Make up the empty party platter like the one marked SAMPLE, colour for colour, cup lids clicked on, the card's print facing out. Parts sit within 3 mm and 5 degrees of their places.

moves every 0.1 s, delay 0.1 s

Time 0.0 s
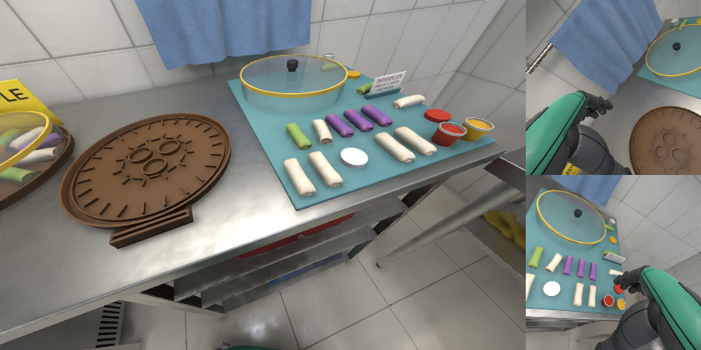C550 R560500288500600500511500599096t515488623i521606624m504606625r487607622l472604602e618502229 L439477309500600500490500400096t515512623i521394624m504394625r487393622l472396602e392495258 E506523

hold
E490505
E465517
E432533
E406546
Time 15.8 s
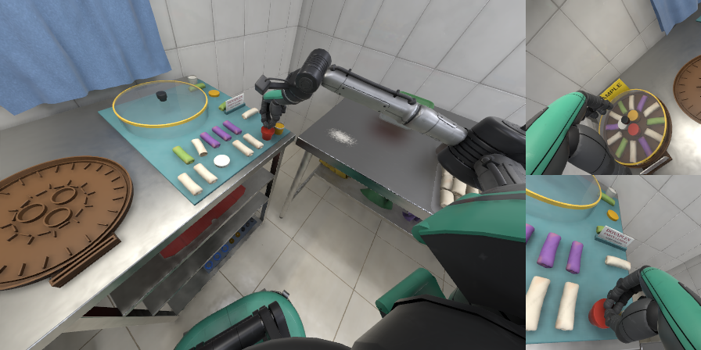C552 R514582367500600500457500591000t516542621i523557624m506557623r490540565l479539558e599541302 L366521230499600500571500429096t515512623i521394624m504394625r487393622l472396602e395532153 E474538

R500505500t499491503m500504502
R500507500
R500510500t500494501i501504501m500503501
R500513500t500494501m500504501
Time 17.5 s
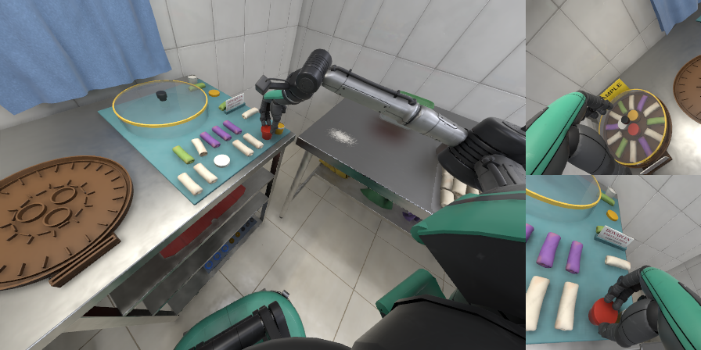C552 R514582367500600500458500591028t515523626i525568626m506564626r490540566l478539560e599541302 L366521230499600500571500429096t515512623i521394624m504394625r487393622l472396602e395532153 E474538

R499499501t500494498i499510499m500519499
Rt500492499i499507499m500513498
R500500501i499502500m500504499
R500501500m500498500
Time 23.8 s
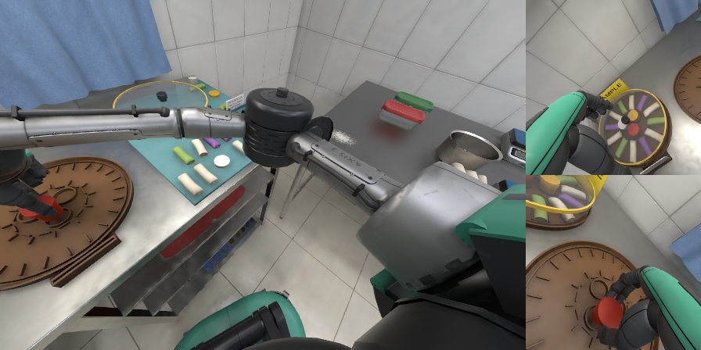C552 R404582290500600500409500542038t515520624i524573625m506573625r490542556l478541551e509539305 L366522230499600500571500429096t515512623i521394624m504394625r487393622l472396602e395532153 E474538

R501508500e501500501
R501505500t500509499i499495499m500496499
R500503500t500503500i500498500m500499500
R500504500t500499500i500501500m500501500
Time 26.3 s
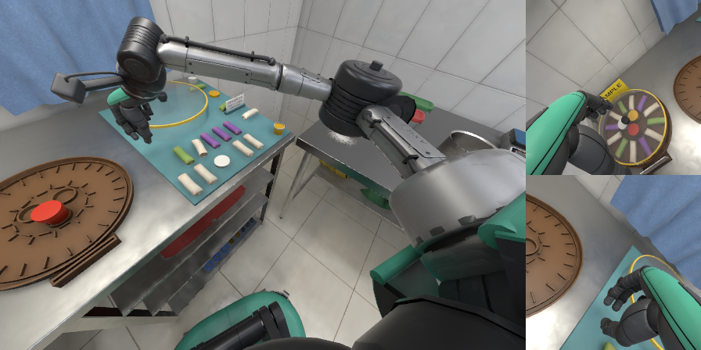C551 R437574338500600500415500552016t515531624i524562626m506562626r490540566l479539560e542532319 L365522230499600500571500429096t515512623i521394624m504394625r487393622l472396602e395532153 E474538

R535497553500504500500e524501501
R535498552500505500500e520500500
R536500551500505500500
R536499552500504500500
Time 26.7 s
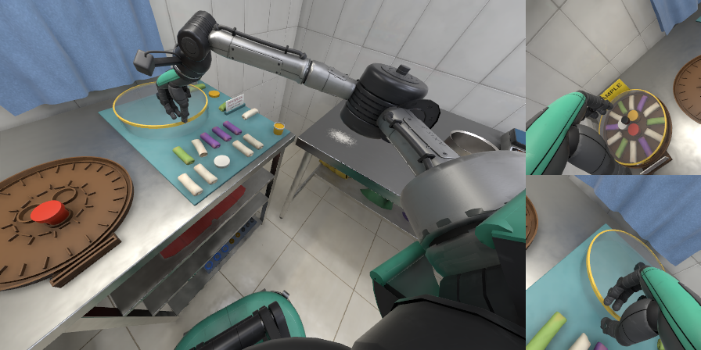C551 R453573360500600500418500557016t515531624i524562626m506562625r490540566l479539560e552532320 L365522230499600500571500429096t515512623i521394624m504394625r487393622l472396602e395532153 E474538

R535499553501504500500
R535500553501504500500
R535500552500504500500
R535500551500503500500e493497501
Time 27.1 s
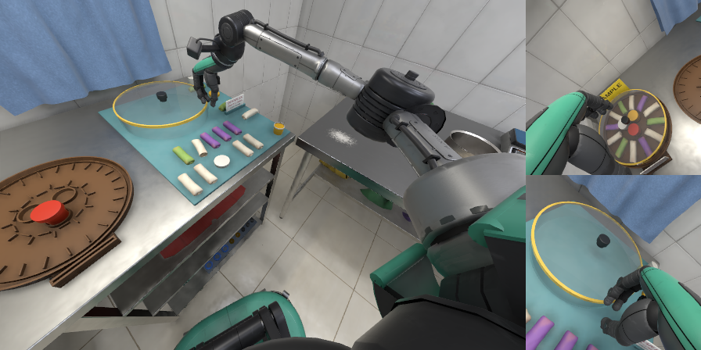C552 R468573383500600500422500562016t515531624i524562626m506562625r490540566l479539560e556534320 L366522230499600500571500429096t515512623i521394624m504394625r487393622l472396602e395532153 E474538

R532500547501502500500
R528500541501502500500
R520500530501502500500
R513500520
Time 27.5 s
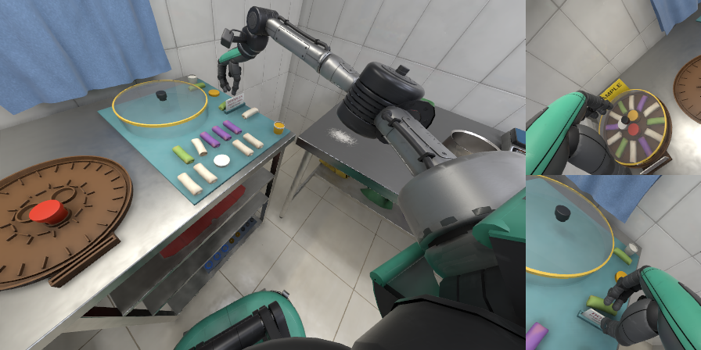C552 R483574403500600499424501565016t515531624i524562626m506562625r490540566l479539560e549532320 L366521230499600500571500429096t515512623i521394624m504394625r487393622l472396602e395532153 E474538

R507500511
hold
hold
hold
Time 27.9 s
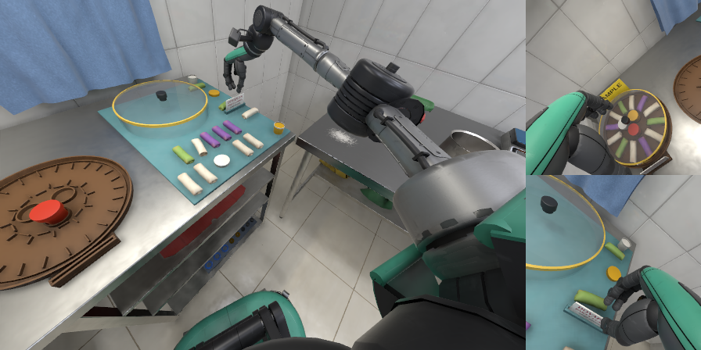C552 R484574405500600500424500565016t515531624i524562626m506562625r490540566l479539560e546532320 L366521230499600500571500429096t515512623i521394624m504394625r487393622l472396602e395532153 E474538

R500505499
R500512498500500499500
R500517498
R499518499
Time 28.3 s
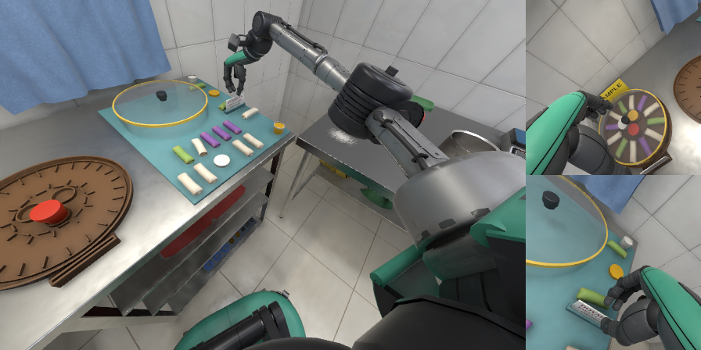C552 R484577405501600500424501565016t515531624i524562626m506562625r490540566l479539560e547533320 L366521230499600500571500429096t515512623i521394624m504394625r487393622l472396602e395532153 E474538

R499515500
R500511500t500503500i500496500m500497500
R500507500t500505500i500494500m500495500
R500505500t500505500i500494500m500495500
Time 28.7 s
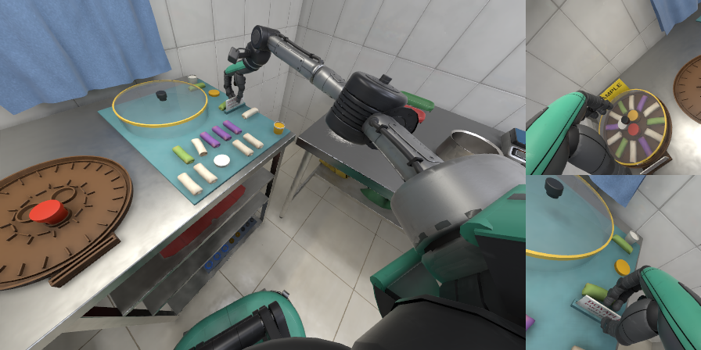C552 R484583405501600500424501565013t515533624i524560626m506561625r490540566l479539560e547536319 L366521230499600500571500429096t515512623i521394624m504394625r487393622l472396602e395532153 E474538

Rt500505500i500494500m500495500
Rt500505500i500494500m500495500
Rt500505500m500495500
Rm500495500
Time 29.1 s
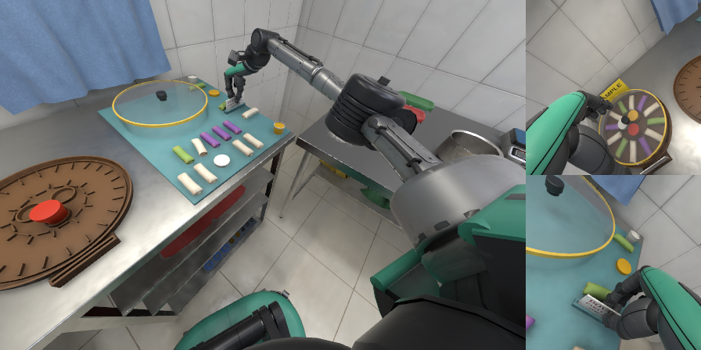C552 R484584405501600500424501565001t515538625i524553626m506554625r490540566l479539560e547537319 L366521230499600500571500429096t515512623i521394624m504394625r487393622l472396602e395532153 E474538

Rt501515494i497491496m499494496r500500499l500500499
Rt504529485i495485492m499488492r500500497l500500497
Rt506539477i494480490m498484489
Rt506537479i496479490r500500497l501500497
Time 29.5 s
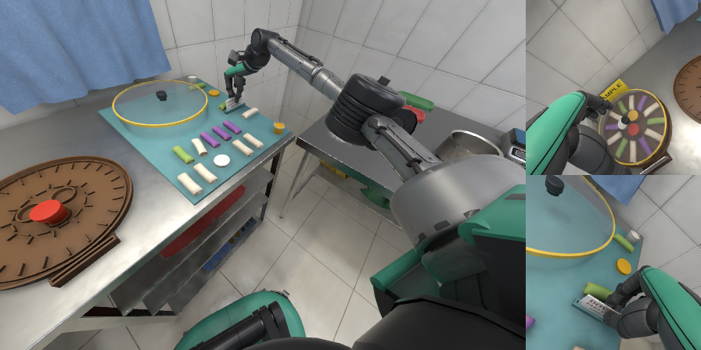C552 R484584405501600500424501565000t515541624i521552625m507552624r490540564l479540558e547537319 L366521230499600500571500429096t515512623i521394624m504394625r487393622l472396602e395532153 E474538

Rr500500497
Rm497484490r500500497l501500498
Rt505536479r500500497l500500498
hold
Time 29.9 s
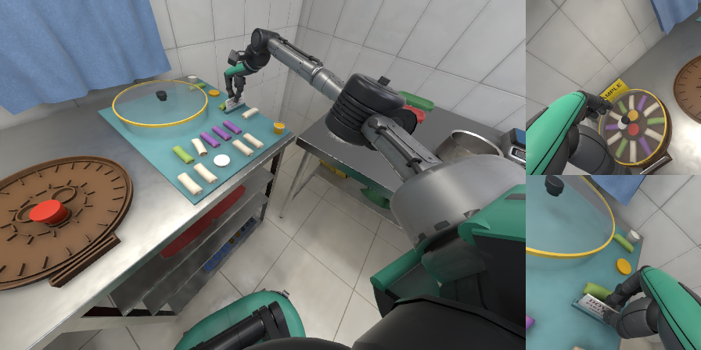C552 R484584405501600500424501565000t515541624i524552626m506552624r490540560l479540555e547537319 L366521230499600500571500429096t515512623i521394624m504394625r487393622l472396602e395532153 E474538

R501498499r500501497l500500498
R501490499
R500480499
R498475493r499501498l500501499
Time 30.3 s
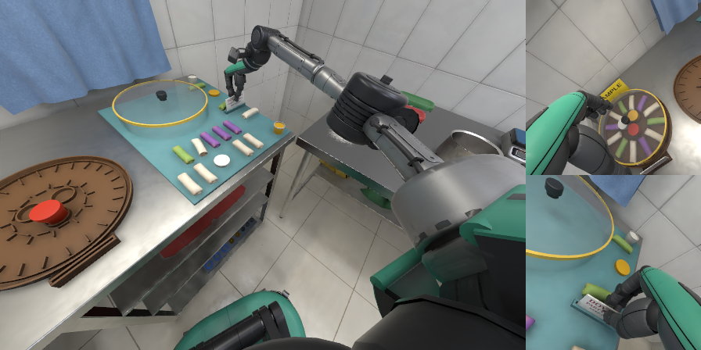C552 R484580405501600500424501565000t515541624i524552626m506552624r491541558l479540553e548535319 L366521230499600500571500429096t515512623i521394624m504394625r487393622l472396602e395532153 E474538

R495477485e516490501
R490486472e526494500
R484494459501499500500r500502499l500501499e531499499
R480500447e530501498
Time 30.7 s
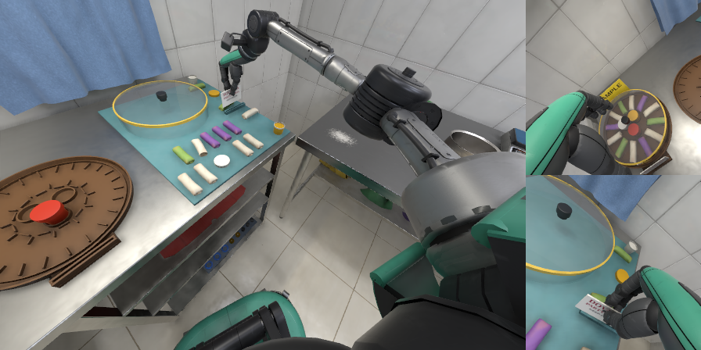C552 R481574396501600501424500565000t515541624i523552626m506552624r490541556l478541552e554533320 L366522230499600500571500429096t515512623i521394624m504394625r487393622l472396602e395532153 E474538

R477501440e524500497
R475500437500499500500e518499497
R475500437501499500500
R475501437
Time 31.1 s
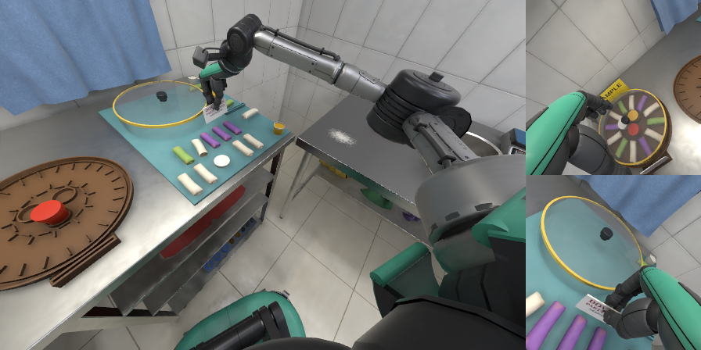C552 R470574371501600503423499564000t515541624i523552626m506552624r490543556l478542551e565533319 L366522230500600500571500429096t515512623i521394624m504394625r487393622l472396602e395532153 E474538

R475499438501499500500
R475499438501499500500
R476499437502499500500e485496502
R476500437e479495503
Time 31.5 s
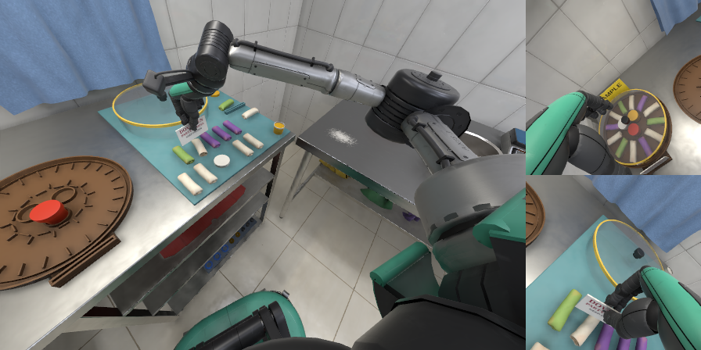C552 R459574345500600506423496563000t515541624i523551626m506552624r490543556l478542551e565533319 L366521230499600500571500429096t515512623i521394624m504394625r487393622l472396602e395532153 E474538

R475500438501499500500e473496503
R475502438501499499500
R475501439502499500500
R476502439502499500500
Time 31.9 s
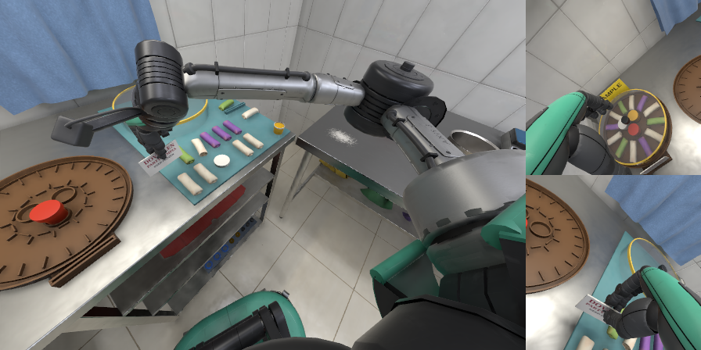C552 R449574318500600508422495562000t515541624i523551626m506552624r490543556l478542551e554531320 L366521230499600500571500429096t515512623i521394624m504394625r487393622l472396602e395532153 E474538

R476502438e453497494
R475503438501499500500e450496490
R476503440502499500500
R478504444
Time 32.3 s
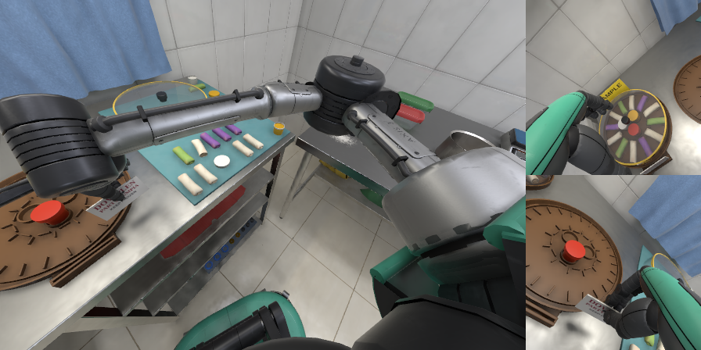C551 R438575291499599511421493561000t515541624i523551626m506552624r490543556l478542551e534531318 L365522230499600500571500429096t515512623i521394624m504394625r487393622l472396602e395532153 E474538

R480504451
R485503463500499500500
R491502475
R496501488
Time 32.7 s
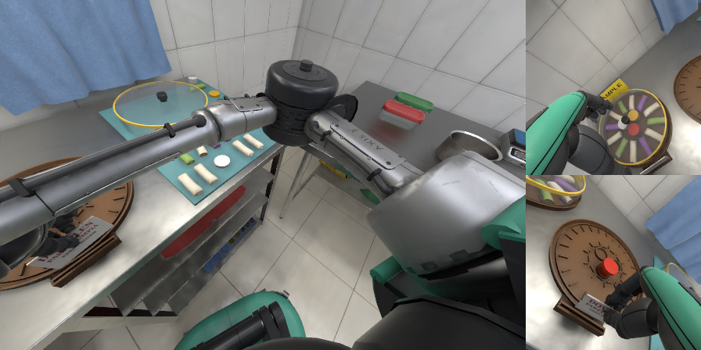C551 R430577273500599512421493561000t515541624i523551626m506552624r490543556l478542551e515532310 L366522230499600500571500429096t515512623i521394624m504394625r487393622l472396602e395532153 E474538

R499500496500500501500
hold
hold
hold
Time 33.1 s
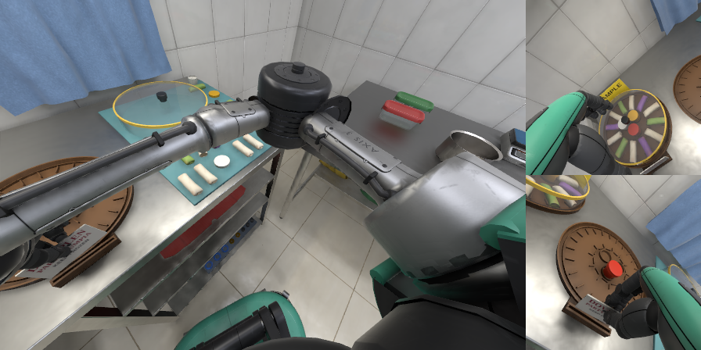C551 R429577270499599512421492561000t515541624i523551626m506552624r490543556l478542551e513532309 L366522230499600500571500429096t515512623i521394624m504394625r487393622l472396602e395532153 E474538

hold
R500502500
R500504500
R500505500
R500505500499500501500e501499501
R500504500
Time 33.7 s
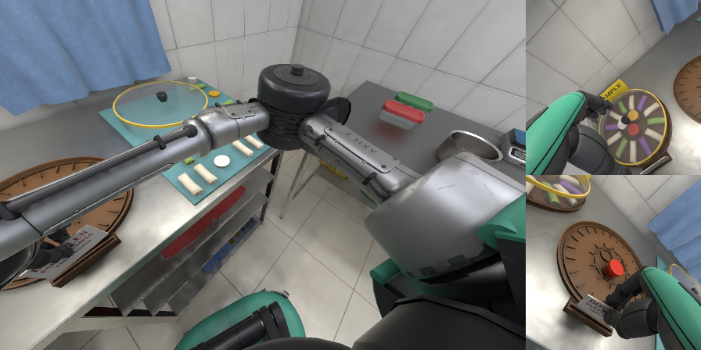C551 R429578270499599512421492561000t515541624i523551626m506552624r490543556l478542551e513533309 L365522230499600500571500429096t515512623i521394624m504394625r487393622l472396602e395532153 E474538

R500503500
R500504500
R500504500
R500503499t504536479m499484491
